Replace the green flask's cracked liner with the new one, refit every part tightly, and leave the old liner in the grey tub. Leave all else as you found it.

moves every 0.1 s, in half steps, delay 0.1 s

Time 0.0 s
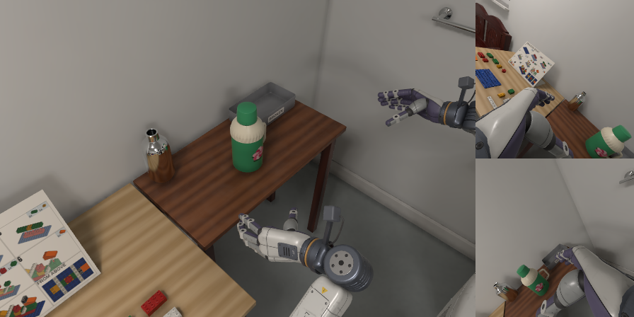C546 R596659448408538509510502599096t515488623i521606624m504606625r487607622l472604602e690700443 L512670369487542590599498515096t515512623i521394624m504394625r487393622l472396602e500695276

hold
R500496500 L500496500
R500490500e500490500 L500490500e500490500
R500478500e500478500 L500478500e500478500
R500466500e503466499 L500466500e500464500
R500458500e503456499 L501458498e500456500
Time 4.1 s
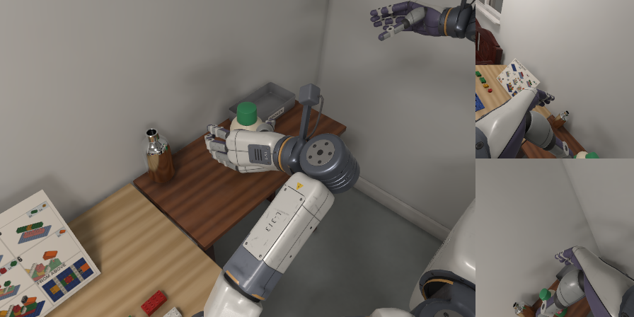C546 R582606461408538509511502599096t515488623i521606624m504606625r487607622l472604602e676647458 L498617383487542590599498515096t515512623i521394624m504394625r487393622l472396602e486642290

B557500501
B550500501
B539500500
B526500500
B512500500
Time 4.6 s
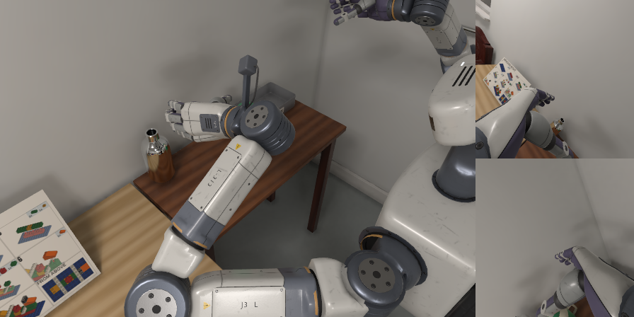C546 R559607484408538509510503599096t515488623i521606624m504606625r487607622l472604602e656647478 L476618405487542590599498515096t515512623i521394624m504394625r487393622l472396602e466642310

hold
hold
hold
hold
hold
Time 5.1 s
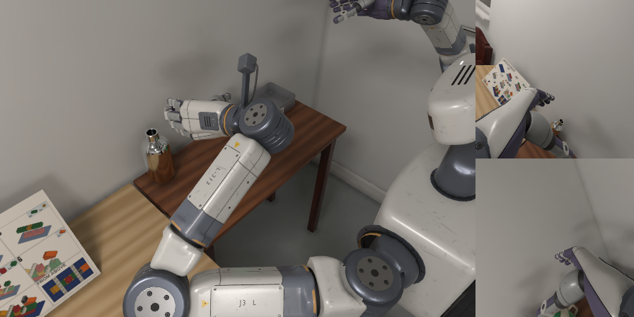C546 R560606483408537509510502599096t515488623i521606624m504606625r487607622l472604602e654647480 L476617405487541590599498515096t515512623i521394624m504394625r487393622l472396602e464642312

hold
hold
hold
hold
hold
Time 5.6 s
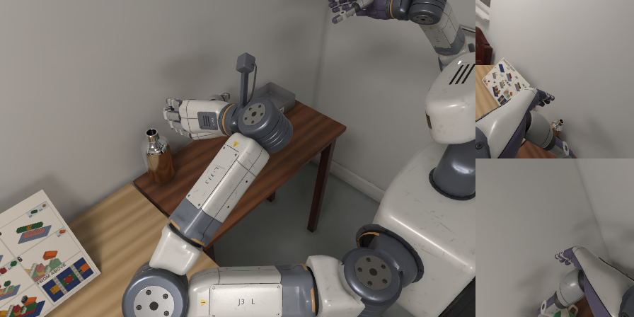C546 R559606484408538509510502599096t515488623i521606624m504606625r487607622l472604602e653647480 L476617405487542590599498515096t515512623i521394624m504394625r487393622l472396602e464642312

Li500499500
Lt500505498i500493497m500497498r500499500
Lt500513493i500485492m500489494r500493496l500497498
Lt500519488i500480487m500483489r500487492l499491494
Lt500518487i500482486m500483488r500485489l498483486
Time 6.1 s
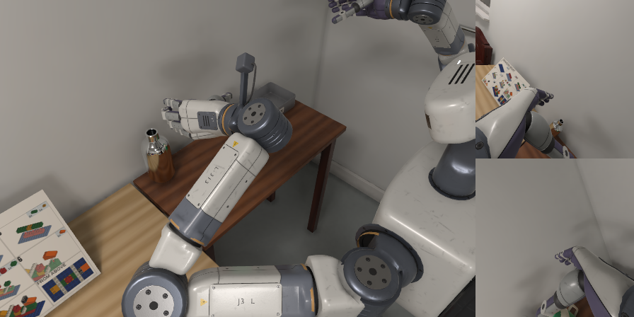C546 R559606484408538509510502599096t515488623i521606624m504606625r487607622l472604602e653647480 L476617405487542590599498515096t515521619i521386621m504387621r487389619l472394601e464642312

Lt499512490m500490492r500485488l498483484
Lt500506494i500494494m500492493r500490492
Lr500493494l499495493
hold
Ri500501500 Li500500499
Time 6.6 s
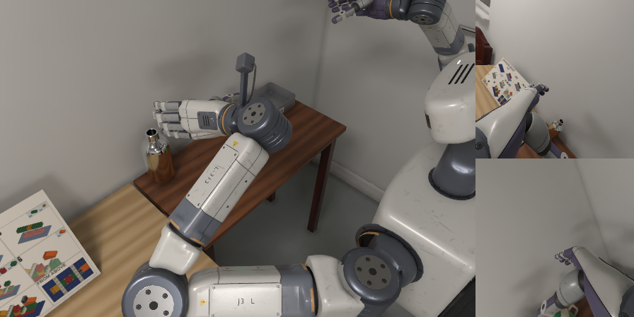C546 R559606484408538509510502599096t515488623i521606624m504606625r487607622l472604602e653647480 L476617405487542590599498515096t515536607i521370608m504370608r487370605l470376584e464642312

Rt500495498i500507497m500503498r500501499 Ll500500501
Rt497486493i500515491m500511494r500507496l500503498
Rt500480487i500521486m500517489r500516491l500507495
Rt500481486i500518487m500516488r500517489l498516487 Ll500500499
Rt501489490i500510490m500513489r500516488l498517484
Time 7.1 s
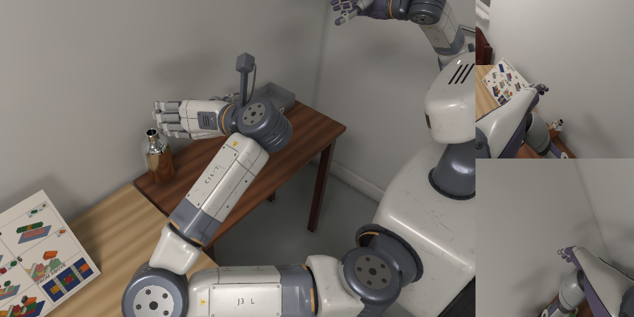C546 R559606484408538509510502599096t514475617i521619618m504617619r487614617l472607601e653647480 L476617405487542590599498515096t515536607i521371607m504370608r487369604l469376584e464642312

Rt501495494i500505494m500508493r500510491
Rl499506493
hold
Rl499504495
R495500497497498501500
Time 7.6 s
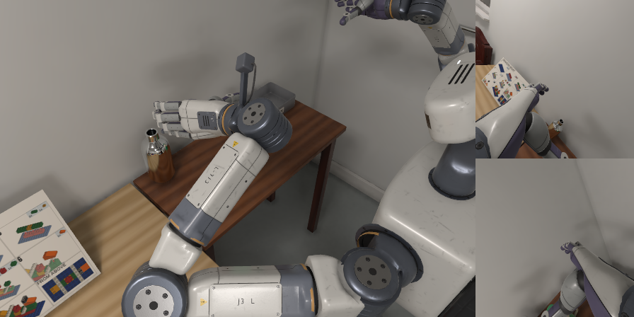C546 R559606484408538509510502599096t516463606i521630607m504630608r487631604l470622587e653647480 L476617405487542590599498515096t515536607i521371607m504370608r487369604l470377586e464642312

R489502492494494503500
R478504481489488508500e497502501
R469506474483482511500e500502500
R462504466475478516500e497502501
R456504456467474519500e489506503
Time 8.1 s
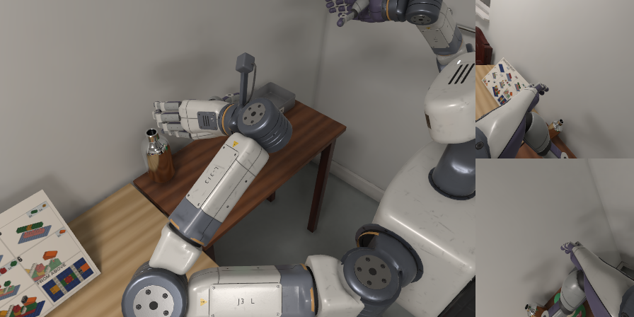C546 R554607479405532496500512599096t516463606i521630607m504630608r487631604l470624585e653647480 L476617405487542590599498515096t515536607i521371607m504370608r487369604l470377586e464642312

R453502445459470521500e489506503
R450498437451466523500e486508504
R453492431441464525500e492508502
R456484426431460526500e489510503
R463474425420460525500e485510506
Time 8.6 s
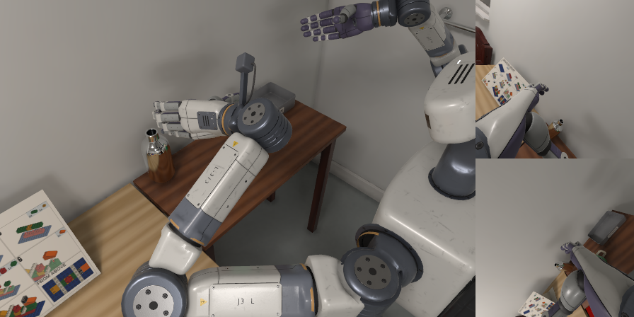C546 R542605462408503461467550580096t516463606i521630607m504630608r487631604l470624585e650649481 L476617405487542590599498515096t515536607i521371607m504370608r487369604l470377586e464642312

R469464426409460526500e484512505
R477454437399460523500e486512504
R483444452389458520500e482514504
R488434471380460517500e479518505
R491432495372460513500e482516504
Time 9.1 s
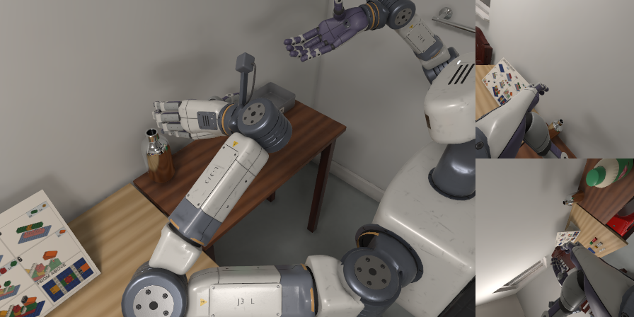C546 R537593446427451452440579512096t516463606i521630607m504630608r487631604l470624585e645652482 L476617405487542590599498515096t515536607i521371607m504370608r487369604l470377586e464642312

R493434521365460509500e480518503
R488440551360460506500e480516503
R482454575356460501500
R475476596355462499500
R468502613353464498500
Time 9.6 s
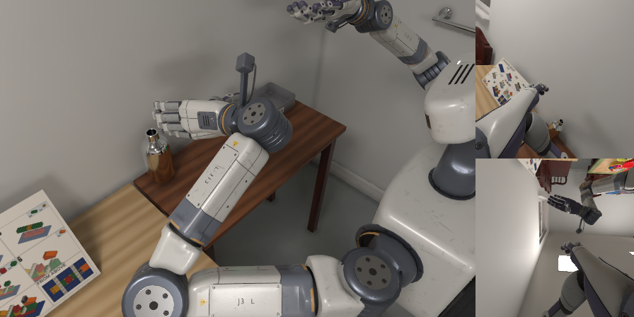C546 R533576459437426521453515413096t516463606i521630607m504630608r487631604l470624585e640655483 L476617405487542590599498515096t515536607i521371607m504370608r487369604l470377586e464642312

R462532620353468498500
R457560622354474496500
R453586616357478495500
R455608603361484495500
R457630588365490493500e482518499
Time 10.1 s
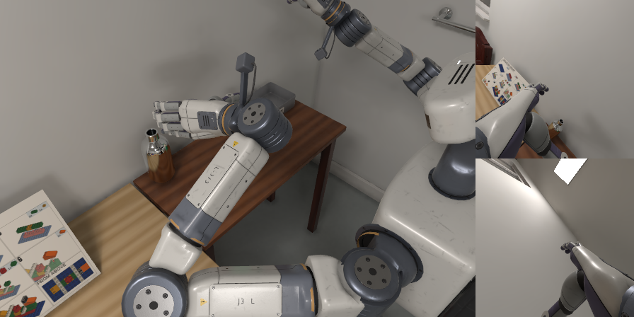C546 R522591490422492563471416454096t516463606i521630607m504630608r487631604l470624585e635660483 L476617405487542590599498515096t515536607i521371607m504370608r487369604l470377586e464642312

R460644569371496491500e487512500
R469648549380502490500e485512499
R478652529389508487500e485514499
R487644511399510484500e485510499
R492640498408512482500e485512499
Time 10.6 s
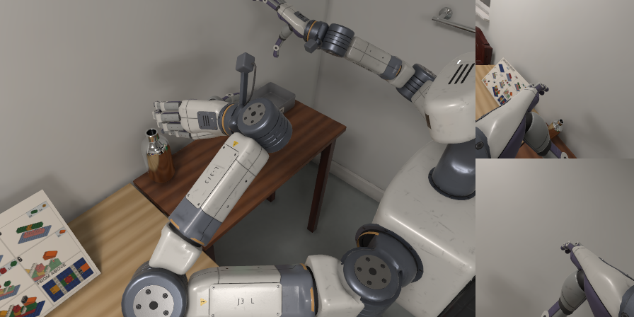C546 R514631503425557533464422552096t516463606i521630607m504630608r487631604l470624585e631665483 L476617405487542590599498515096t515536607i521371607m504370608r487369604l470377586e464642312

R500624487419514481500e483510498
R506610481429516480500e489508499
R511594476441514479500e489506499
R512578474451512480500e489506499
R512564477461512483500e494506499
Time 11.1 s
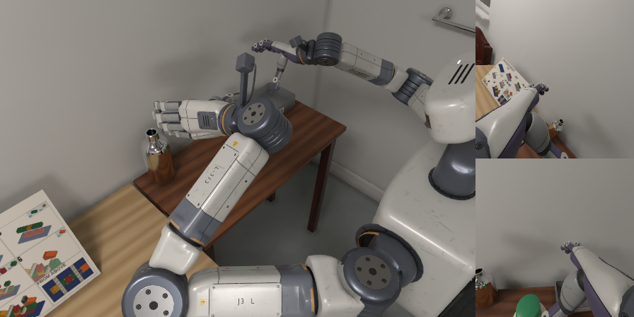C546 R515661497439579496465477591096t516463606i521630607m504630608r487631604l470624585e628668482 L476617405487542590599498515096t515536607i521371607m504370608r487369604l470377586e464642312

R510546481470510488500
R509532487478506490500
R505518491488504493500
hold
R501502498
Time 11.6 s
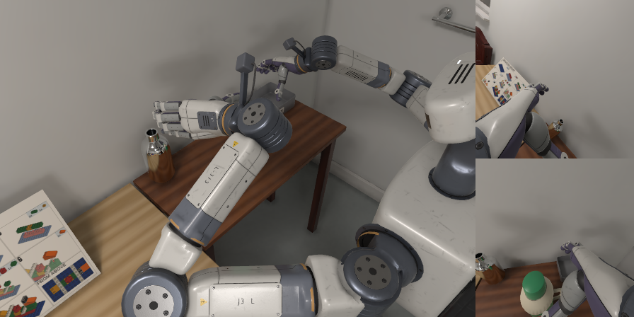C546 R517671492445582483470500595096t516463606i521630607m504630608r487631604l470624585e626669482 L476617406487542590599498515096t515536607i521371607m504370608r487369604l470377586e464642312

hold
hold
hold
R497500496t500507507i500489509m500490509r500489509l502490510 L508520511t500493506i500510509m500511509r500510509l502505506
R495500488t500512510i500488510m500488510r500488510l502489511 L515542522502500501500t500489509i500504504m500503503r500506505l501502503
R492500482i500488510m500488510r500488510l501488511 L523566537504500502500t500485509i500508504m500504501r500505504l501502502
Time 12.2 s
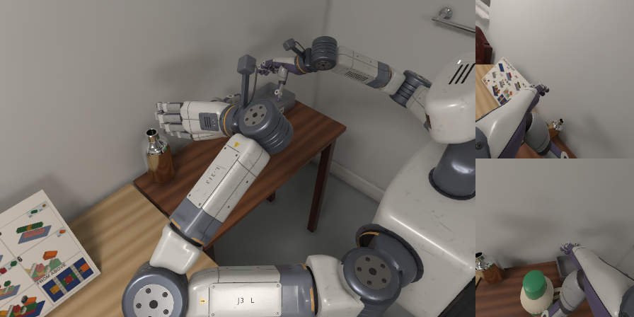C546 R518671492445582483470500595096t515465607i521628609m504628610r487629607l470621588e626669482 L476618406487542590599498515096t515535608i521372609m504372610r487371606l471379588e464642313

R489500478t500509506i500487508m500487508r500488508l500489508 L528582545504500500500t500499502i500505504m500505504r500504503l500503503
R486500472i500486508m500488508r500487507l500491506 L531592551504500500500t500502499i500503503m500504504e498540542
R485500469t500504502i500486506m500487505r500486505l500494504 L531592551504500500500i500502502
R485498465t500504502i500489503m500488502r500488502l500496502 L532592549504500502500t500499500i500501501m500502502
R483498461t500506503i500497501m500495500r500495501 L532594549504500500500t500495503i500503502m500502501
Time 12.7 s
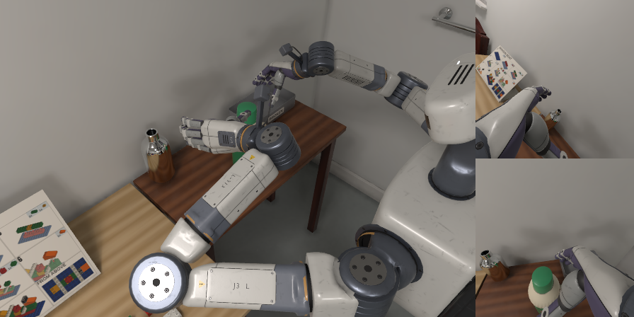C546 R515671486445582483470500595096t516479618i521606624m504607625r487607621l472602604e622670482 L483639418486538591599498515096t515528614i521380615m504379616r487380613l471384593e463652322

R483500461t500508504i500498500m500496500r500497500e478496499 L532592549506500501500t500480508i500512505m500508502e511552547
R481500460t500507503l500503499 L532592549t500499500i500499500m500501500e514550549
R483500459m500499500l500501500 L532592549504500502500t500505498i500496498m500498500e520568547
R483500459t500512503i500492502m500495501 L532592549504500502500e532600545
R483500461t500500501i500500501m500500501l500498501 L531594551506500501500e549620540
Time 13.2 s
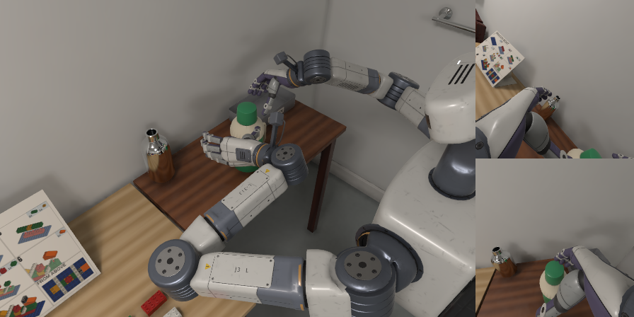C546 R510671474445582483470500595095t516489623i521599625m504599625r488600621l472601604e616670481 L492665432486534593599499515096t515523617i521382617m504381618r487380613l471384593e466667335

R482500458t500508502i500499500m500499500 L531592551506500501500t500501499e560624532
R482500458t500501500i500504499m500502499 L532592549506500501500e570622522
R482498458i500502499 L533590548e576616514
R484500462m500501500 L534594550504500500500e585610507
R485500465 L531594551506498501500e580590507
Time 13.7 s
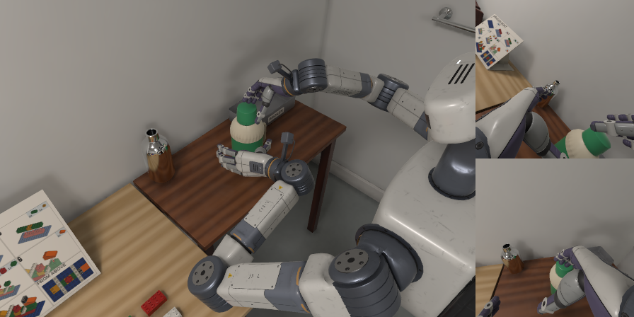C546 R505671464445582483470500595088t515495625i521599626m504599625r488600621l472599605e608670479 L500689445486530594599499515096t515525615i521381616m504380617r487380613l471384593e482698343

R486500472 L528594549e564562508
R487500474 L524596547504500502500e565554506
R491500479 L518594546504500502500e568554501
R493500483 L511592542e566548500
R494500485 L504578534e545528504
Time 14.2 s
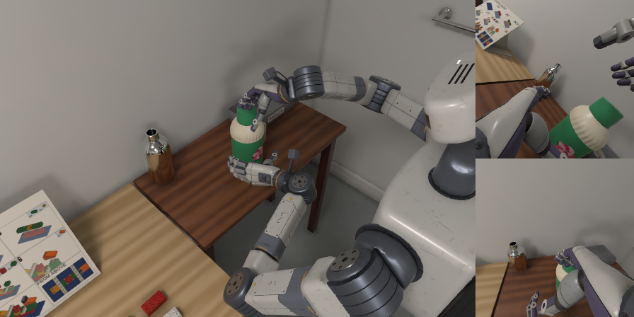C546 R503671457445582483470500595090t515494624i521599625m504599625r488600621l472599605e602670478 L506713458485526595599500516096t515525615i521381616m504380617r487380613l471384593e501716345

R496500491 L500558525e522512505
R497500494 L500532513
L498512504
hold
R502500501
hold
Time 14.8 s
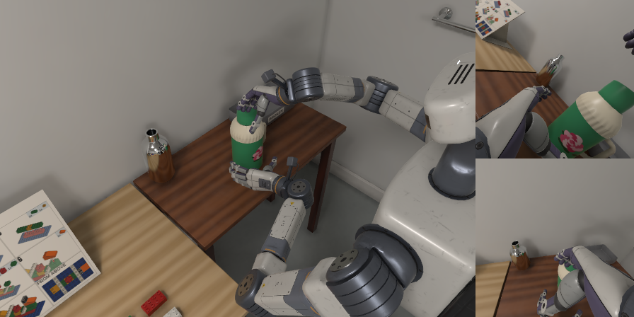C546 R502671455445582483470500595090t515494624i521599625m504599625r488600621l472599605e600670477 L507723462485526595599500516096t515525615i521381616m504380617r487380613l471384593e507720346

hold
L496502520
L491506541
L489510558
L489514562e514482549
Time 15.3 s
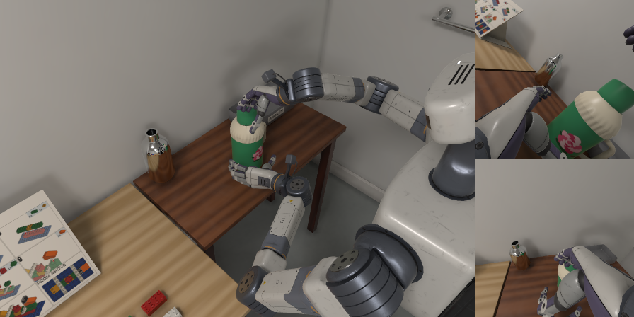C546 R502671455445582483470500595090t515494624i521599625m504599625r488600621l472599605e600670477 L506724466484526595599500516096t515525615i521381616m504380617r487380613l471384593e508719349

L491516563e515480552
L492516561e520480552
L493516555501502498500e518482546
L493512551e509474546
L495510543500500500500e501468544
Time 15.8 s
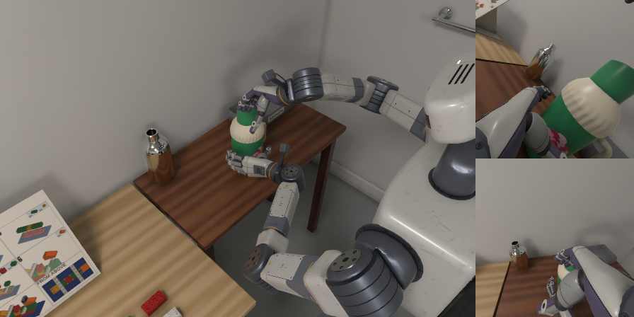C546 R502671455445582483470500595090t515494624i521599625m504599625r488600621l472599605e600670477 L503728482485526595599500516096t515525615i521381616m504380617r487380613l471384593e513714362

L496508532e498468538
L497506519e497480521
hold
hold
hold
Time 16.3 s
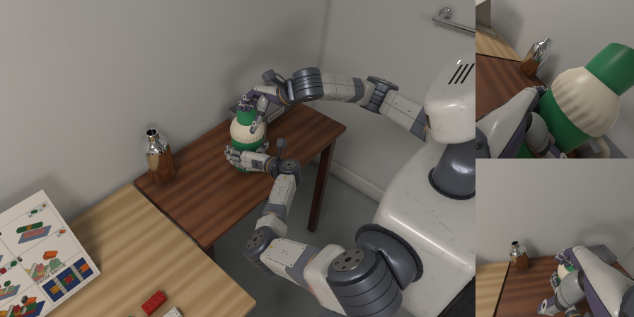C546 R502671455445582483470500595090t515494624i521599625m504599625r488600621l472599605e600670477 L502730489485525596599500516096t515525615i521381616m504380617r487380613l471384593e513709370

hold
Lt500496503i500505504m500506504r500505503l501505504
Lt500495503i500505503
Li500506504m500506504r500504503l500505504
Lt500502498i500506503m500506503r500504503l500505504
Li500505503m500506503r500504503l500505503
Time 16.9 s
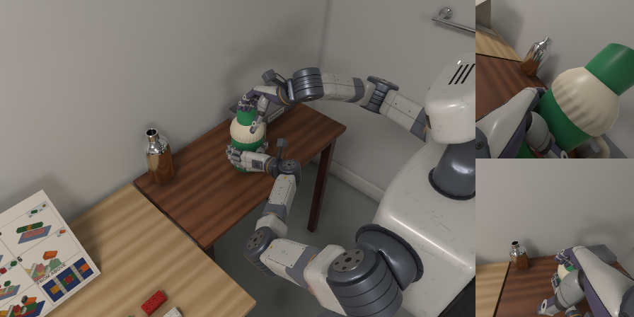C546 R502671455445582483470500595090t515494624i521599625m504599625r488600621l472599605e600670477 L502730489485526596599500515096t515522618i521387620m504387622r487385616l472389598e513709370

Li500501500m500506503r500505503l500504503
Lm500505502r500505503l500505503
Li500499499m500505501r500505503l500503502
Lm500501500r500506502
Lt501482507i500510504m500506501
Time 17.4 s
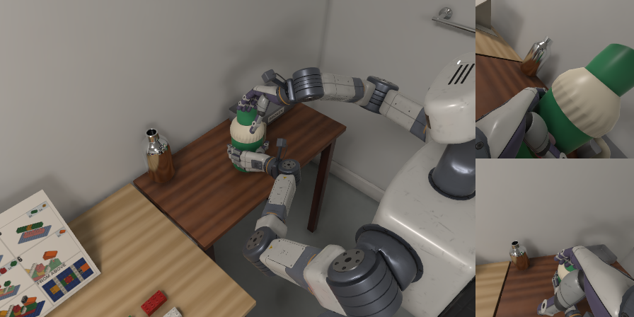C546 R502671455445582483470500595090t515494624i521599625m504599625r488600621l472599605e600670477 L502730489485526595599500516096t515525615i521388620m504393625r488392621l472396603e513709370

Lt502462510i499522506m500512502r500506501
Lt504448507i499529505m500519501r500510502
L500490500i499528504m500520501r500512502
L497472496t502453502i499528505m500522501l500501501e482488499
L492464477t500453501i500528504r501512502e472498480
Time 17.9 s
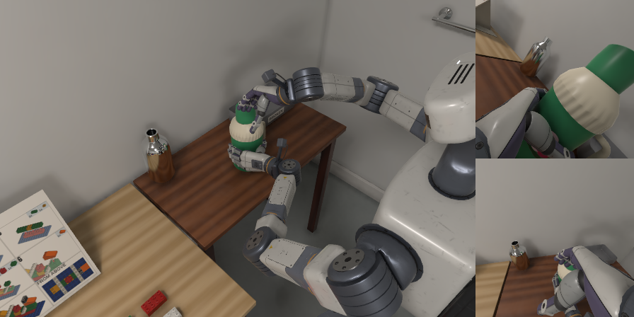C546 R502671456445582483470500595090t515494624i521599625m504599625r488600621l472599605e600670477 L502729489485526595599500516096t518514622i520393622m503395625r487395622l472397603e512709369

L482468449t499453501e464514453
L474482422500498500500e458524431
L469488415t497455501i500530505e454520425
L469494415502498501500e457516424
L470496418502498501500t496456501i501531505m502523501r502514503e473524419
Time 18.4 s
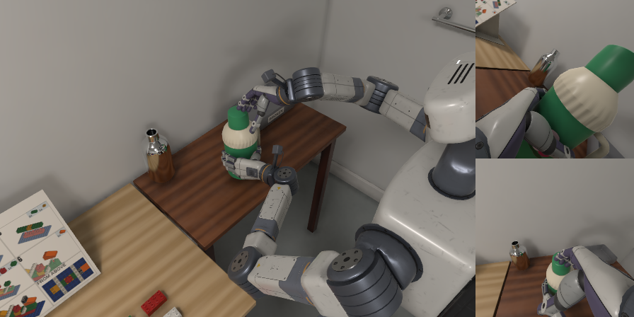C546 R502671455445582483470500595090t515494624i521599625m504599625r488600621l472599605e600670477 L496724473484526595599500517096t517513622i520391622m503393625r486394621l472398603e503712357

L469496415e491534411
L470496413502498501500t495456501m502524501e505538407
L474502422502496501500r502512503e514534416
L481510442e521530436
L488520464t497457501i500532505m502525501r502514503l500502501e524524456
